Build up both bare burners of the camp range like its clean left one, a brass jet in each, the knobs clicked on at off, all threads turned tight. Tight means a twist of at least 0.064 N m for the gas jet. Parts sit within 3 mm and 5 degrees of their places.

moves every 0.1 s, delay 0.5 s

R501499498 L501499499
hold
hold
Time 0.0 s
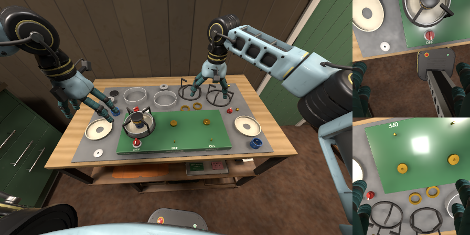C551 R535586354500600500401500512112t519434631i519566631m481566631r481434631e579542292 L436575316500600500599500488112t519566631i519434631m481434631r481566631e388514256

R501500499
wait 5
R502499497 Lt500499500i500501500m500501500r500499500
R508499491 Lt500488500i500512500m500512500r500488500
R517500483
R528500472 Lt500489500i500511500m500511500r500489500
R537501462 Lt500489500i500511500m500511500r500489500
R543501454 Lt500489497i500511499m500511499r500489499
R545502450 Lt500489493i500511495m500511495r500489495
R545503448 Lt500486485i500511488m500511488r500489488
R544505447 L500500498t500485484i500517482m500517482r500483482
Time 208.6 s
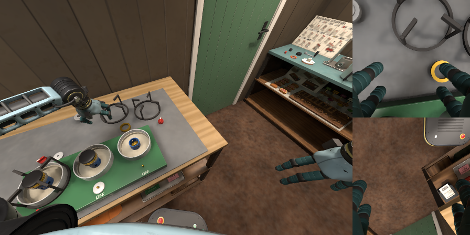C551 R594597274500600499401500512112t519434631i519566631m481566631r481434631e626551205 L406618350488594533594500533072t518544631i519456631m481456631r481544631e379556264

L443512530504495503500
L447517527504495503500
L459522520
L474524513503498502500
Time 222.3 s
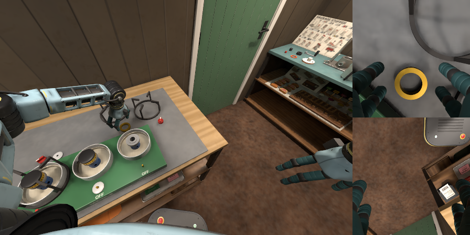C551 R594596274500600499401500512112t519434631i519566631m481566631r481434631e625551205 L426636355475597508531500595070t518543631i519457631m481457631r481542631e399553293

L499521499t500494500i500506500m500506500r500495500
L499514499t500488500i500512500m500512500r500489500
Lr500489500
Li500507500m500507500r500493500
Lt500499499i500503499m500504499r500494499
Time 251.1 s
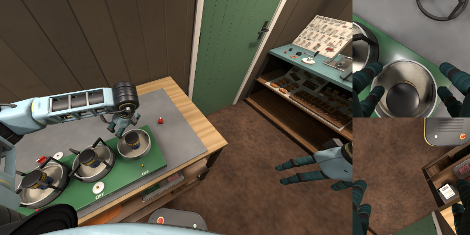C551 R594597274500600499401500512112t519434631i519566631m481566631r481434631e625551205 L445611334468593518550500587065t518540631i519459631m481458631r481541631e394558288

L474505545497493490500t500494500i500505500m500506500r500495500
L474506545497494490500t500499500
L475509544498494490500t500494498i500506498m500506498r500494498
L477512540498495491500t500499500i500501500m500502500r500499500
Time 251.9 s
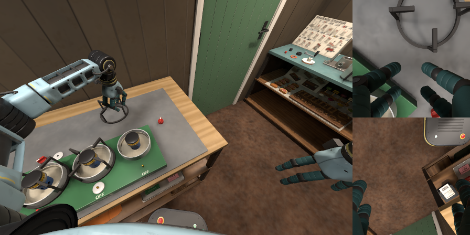C551 R594597274500600499401500512112t519434631i519566631m481566631r481434631e626551204 L427613366491600502535502593025t518520631i519479631m481478632r481521631e403559296

L499504500t500501500m500499500
hold
hold
hold
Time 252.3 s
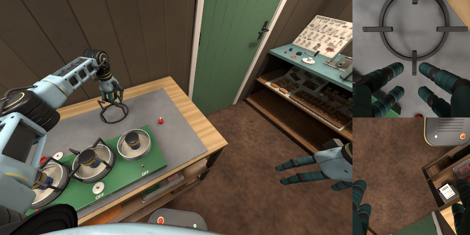C551 R594597273500600499401500512112t519434631i519566631m481566631r481434631e625551204 L421619376500600499531501595020t518518631i519482631m481482631r481518631e412560301

hold
hold
hold
hold
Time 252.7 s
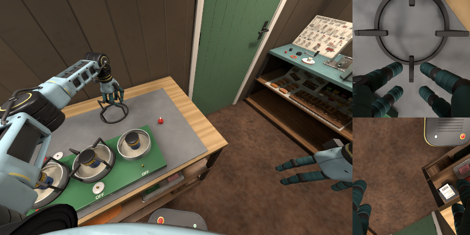C551 R594597273500600499401500512112t519434631i519566631m481566631r481434631e625551204 L421621377500600500531500595022t518519631i519481631m481481631r481519631e413561301

L500509499
L500517499500500499500
L500523499
L500521498
L500513498
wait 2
Lt500495500i500505500m500505500r500495500
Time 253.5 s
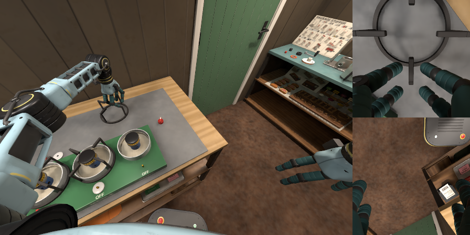C551 R594597274500600499401500512112t519434631i519566631m481566631r481434631e625551204 L421624377500600499530500595022t518519631i519481631m481481631r481519631e414563301

hold
Lt500495500i500505500r500495500
Lt500495500i500505500m500505500r500495500
Lt500495500i500505500m500505500r500495500
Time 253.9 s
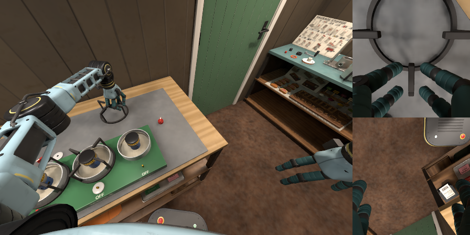C551 R594597273500600499401500512112t519434631i519566631m481566631r481434631e625551204 L421629377500600499531500595022t518519631i519481631m481481631r481519631e414564301

Lt500495500i500505500r500495500
Lt500499500i500505500m500505500r500495500
Lt500498499i500502499m500501499r500498499
Lt500488494i500517491m500517492r500483491
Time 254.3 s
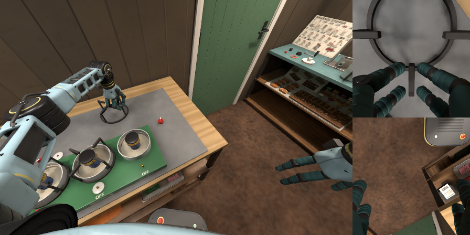C551 R594597273500600499401500512112t519434631i519566631m481566631r481434631e625551204 L421629377500600500531500595012t518514631i519486631m481485631r481514631e414564301

Lt500477487i500532479m500531480r500468479
L500498499t500471482i500540469m500539470r500460469
L500489498t500473482r500462470
L502477496
L507463490
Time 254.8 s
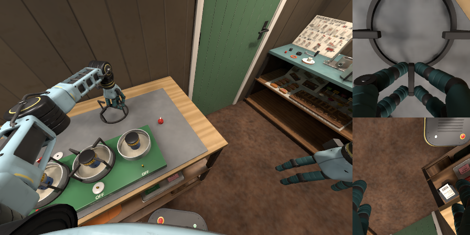C551 R594597273500600499401500512112t519434631i519566631m481566631r481434631e625551204 L421629377500600500531500595005t518511631i519489632m481489631r481511632e414564301

L513454482501500501500t500474483r500463471
L520450472
L525453464
L530459459500500501500
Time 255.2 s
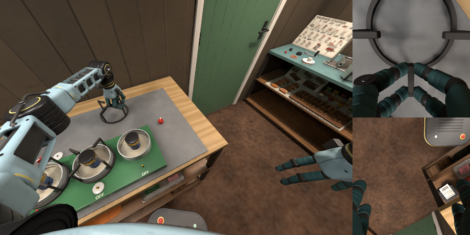C551 R594597273500600499401500512112t519434631i519566631m481566631r481434631e626551204 L422627377501600499531500595001t518508630i519491631m481491630r481508630e413563300

L533465456
L535470454499500502500
L536474452
L537477451e492493493
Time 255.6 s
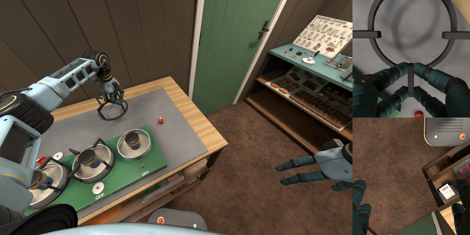C551 R594597273500600499401500512112t519434631i519566631m481566631r481434631e626551204 L427613370500600501531499595001t518508630i519491631m481491630r481508630e403558295

L537479450499500501500e495492496
L538483449500500501500
L538487449
L538494449499500502500
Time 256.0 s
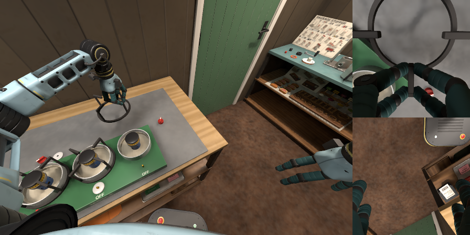C551 R594597273500600499401500512112t519434631i519566631m481566631r481434631e626551204 L438601355499600501530499595001t518508630i519491631m481491630r481508630e397556290

L538502450
L534516455499500502500
L527529463
L517534476
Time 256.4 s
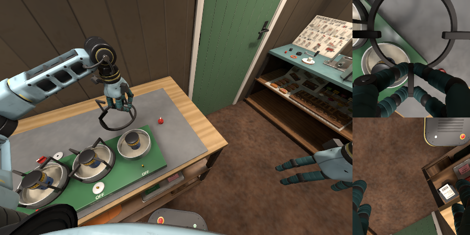C551 R594597274500600499401500512112t519434631i519566631m481566631r481434631e626551204 L451594338498600502530499595001t518508630i519491631m481491630r481508630e394554289

L509532487
L503521494
hold
hold
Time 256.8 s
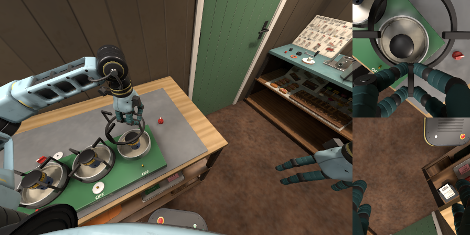C551 R594597274500600499401500512112t519434631i519566631m481566631r481434631e625551205 L464597321497600502530500595001t518508630i519491631m481491630r481508630e397556291

hold
L500503499
L499509499499500501500
L499514499
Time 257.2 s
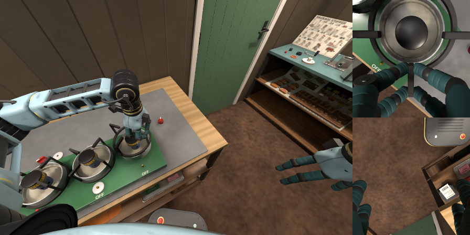C551 R594597274500600499401500512112t519434631i519566631m481566631r481434631e626551204 L467608317497600501530500595001t518508630i519491631m481491630r481508630e397560291

L499515499
L500514499
L500513499t500474484i500539468m500538470
L499512499
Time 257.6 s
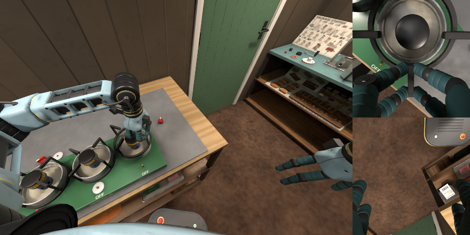C551 R594597274500600499401500512112t519434631i519566631m481566631r481434631e625551205 L467609317497600501530500595001t518508630i519491631m481491630r481508630e397560291

L499511499
L499509499
L500508499
L500505499
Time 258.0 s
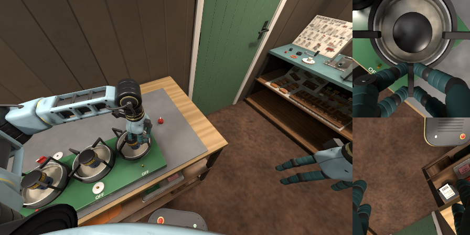C551 R594597274500600499401500512112t519434631i519566631m481566631r481434631e626551204 L467615317497600499530502595001t518508630i519491631m481491630r481508630e398562290

hold
hold
L499501499t500480489i500532478m500531479r500470480
Lt500493497i500512495m500512495r500489495
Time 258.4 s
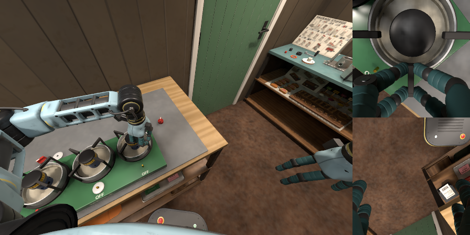C551 R594597274500600499401500512112t519434631i519566631m481566631r481434631e626551204 L467619317497600499530502595001t518508630i519491631m481491630r481508630e398564290

Lt500501500i500499500m500499500r500501500
Lt500503500i500497500m500497500r500503500
Lt500504500i500495500m500495500r500504500
Lt500507500i500492500m500492500r500507500
Lt500507500r500507500
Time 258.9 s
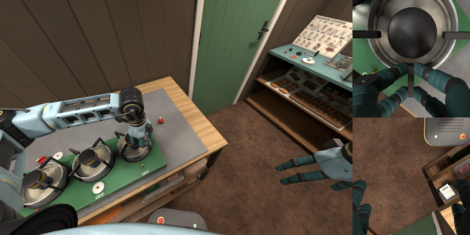C551 R594597274500600499401500512112t519434631i519566631m481566631r481434631e625551205 L467620317497600500530501595003t518509630i519490631m481491630r481509630e397564290

L500499498t500504500i500496500m500496500r500505500
L500497499
L500488499
L500477502500498500500t500507501i500493500m500493501r500507501
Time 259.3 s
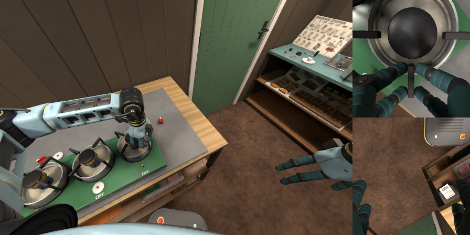C551 R594597274500600499401500512112t519434631i519566631m481566631r481434631e625551205 L467621317496600500530502595012t518514631i519486631m481486630r481513631e398564290

L504469513500491499500t500512501i500488500m500488501r500512501
L508469528500482499500r500511500
L513484543500473499500m500493500e522493519
L516502553501467499500
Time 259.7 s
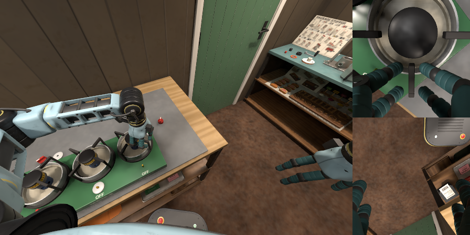C551 R594597274500600499401500512112t519434631i519566631m481566631r481434631e625551205 L467619317496600500530501595020t518518631i519482631m481482631r481518631e398564291

L517519556501465499500
L517527556502464499500
L516532555502465499500
L515533554503465499500
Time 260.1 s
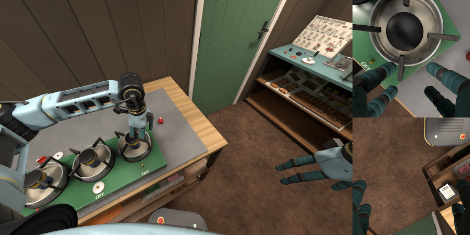C551 R594597274500600499401500512112t519434631i519566631m481566631r481434631e626551205 L470610326497600499512501599042t518529632i519471631m481471631r481529631e402561295

L515534552503466499500
L514534549503468500500
L511532538503475500500
L507528526503483500500
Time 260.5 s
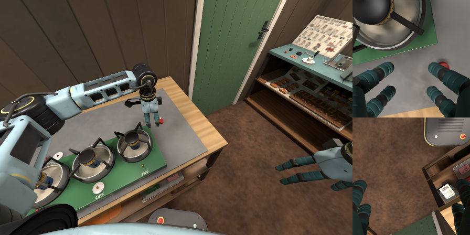C551 R594597274500600499401500512112t519434631i519566631m481566631r481434631e625551204 L476618346499600498469502595043t518530632i519470631m481470631r481530631e415564302

L503519513503491500500
L500509505
hold
hold
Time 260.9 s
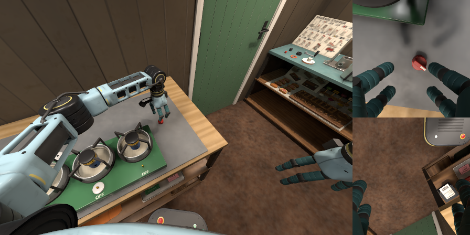C551 R594597273500600499401500512112t519434631i519566631m481566631r481434631e625551204 L482630363499600498435501576044t518530632i519470631m481470631r481530631e432568306

hold
hold
hold
hold
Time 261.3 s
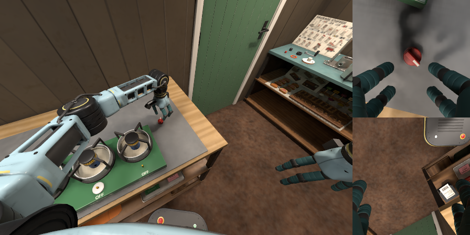C551 R594597273500600499401500512112t519434631i519566631m481566631r481434631e625551204 L483635367499600500430500571044t518530632i519470631m481470631r481530631e437569306

L498500499
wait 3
L499506500
L499513500500499499500
L499520499
L499524498
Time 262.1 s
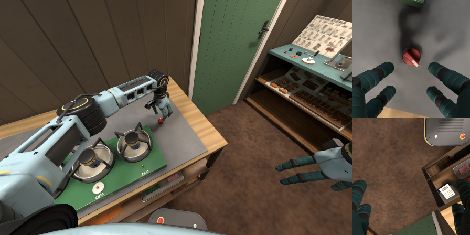C551 R594597273500600499401500512112t519434631i519566631m481566631r481434631e625551204 L482635367499600500430499571044t518530632i519470631m481470631r481530631e437569306

L499522499
L499517499t500494500i500505500m500505500r500495501
L499510499
Lt500494500i500505500m500505500r500495500
Lt500494500i500505500m500506500r500494500
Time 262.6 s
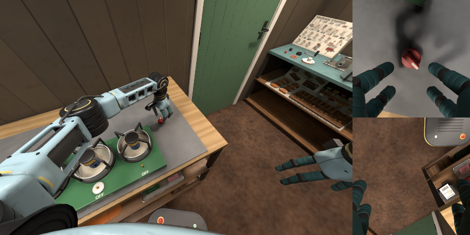C551 R594597273500600499401500512112t519434631i519566631m481566631r481434631e625551204 L482640367500600500429500570044t518530632i519470631m481470631r481530631e439572305

Lt500494500i500505500m500506500r500494500
Lt500494500i500505500m500506500r500494500
Lt500499500i500501500m500506500r500494500
Lt500500499m500506500r500494500
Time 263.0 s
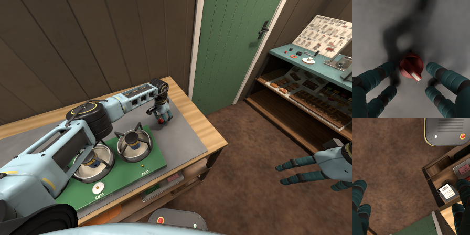C551 R594597273500600499401500512112t519434631i519566631m481566631r481434631e625551204 L482646367500600500429500570034t518524632i519474631m481474631r481526632e440574305

Li500500499m500506500r500494500
Lm500506500r500494500
Lm500506500r500494500
Lm500506500r500494500
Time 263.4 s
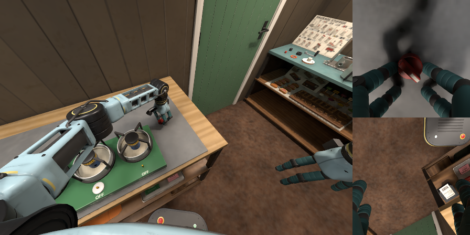C551 R594597273500600499401500512112t519434631i519566631m481566631r481434631e625551204 L482646367500600500429500570028t518520632i519476632m481480631r481520631e440574305

Lm500506500r500494500
Lm500506500r500494500
Lt500498499i500503499m500503498r500497498
Lt500493498i500510497m500508495r500491495
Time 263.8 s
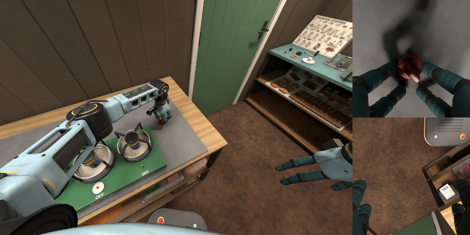C551 R594597273500600499401500512112t519434631i519566631m481566631r481434631e625551204 L482646367500600500429500570030t518521631i519475631m481487631r481513631e440574305

L499497499500501500500t500492498i500512497m500509495r500491495
L499488497500503500500t500495499i500509498m500507497r500493497
L499477493500507500500t500495499i500509498
L499468484500517500500m500507497r500493497
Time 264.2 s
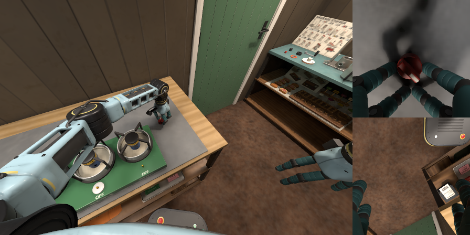C551 R594597273500600499401500512112t519434631i519566631m481566631r481434631e625551204 L482646367500600500429500570030t518521631i519475631m481493632r481507632e440574305

L499465474500527500500t500493498i500511498m500509496r500491496
L499468467500535500500t500491497i500513497m500511495r500489495
L499472464499539500500t500490497i500515496m500513494r500487494
L499478463499540500500t500489496i500517494m500515492r500486492
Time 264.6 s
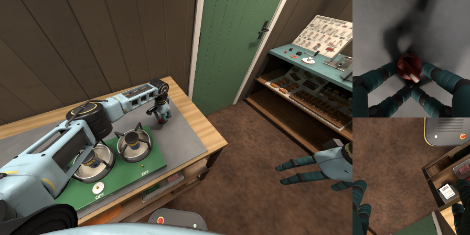C551 R594597273500600499401500512112t519434631i519566631m481566631r481434631e625551204 L483644367500600500431500572027t518520631i519476630m481494630r481506630e438572305

L500481464499541500500t500488495i500519493m500516491r500484491
L499484464499541500500t500488496
L500485464498541500500t500489496
L499487463498540500500
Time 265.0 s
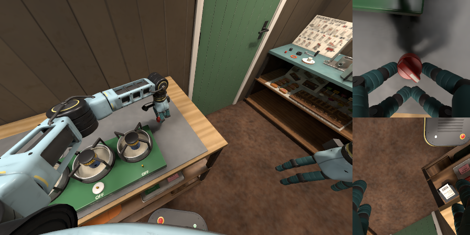C551 R594597273500600499401500512112t519434631i519566631m481566631r481434631e625551204 L483632358500600502458499591026t518519631i519476631m481494630r481506630e426569304

L499488464499540501500
L500489464499540501500
L500490464499541500500
L500490464499541500500
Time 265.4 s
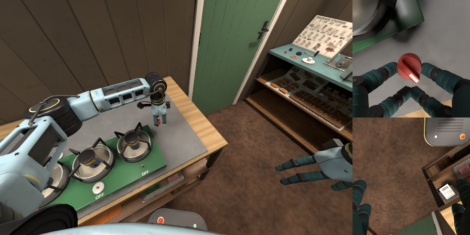C551 R594597274500600499401500512112t519434631i519566631m481566631r481434631e625551204 L483626346500600502506498600026t518518630i519477631m481495630r481505630e418566302

L500491463499540500500
L500492463499540500500
L500493464499540500500
L500494464499541500500
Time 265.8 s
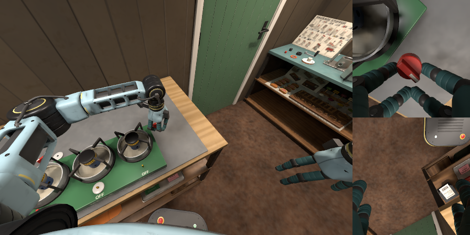C551 R594597274500600499401500512112t519434631i519566631m481566631r481434631e625551205 L483621333500600501553499585026t518518630i519477631m481495630r481505630e413565301

L500496464499541500500
L499498464500540500500
L499501464500540500500e497498498
L500506464500540500500e498499499
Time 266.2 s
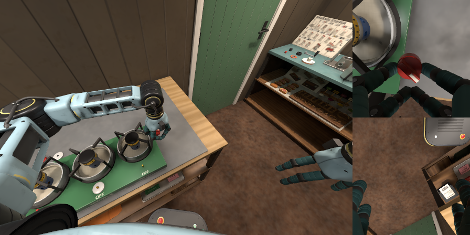C551 R594597274500600499401500512112t519434631i519566631m481566631r481434631e625551205 L483618321500600501587499549026t518518630i519477631m481495630r481505630e409563299

L500513465499539501500
L500522472499531500500
L500528480499522500500
L499522489
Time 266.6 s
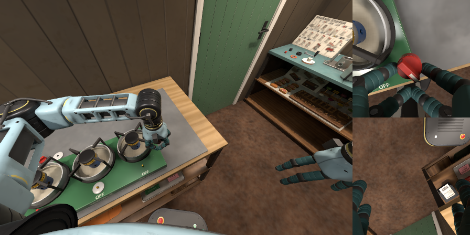C551 R594597274500600499401500512112t519434631i519566631m481566631r481434631e625551205 L483617308501600501600499502026t518518630i519477631m481495630r481505630e407563298

L499512494500505500500
L499503498
hold
hold
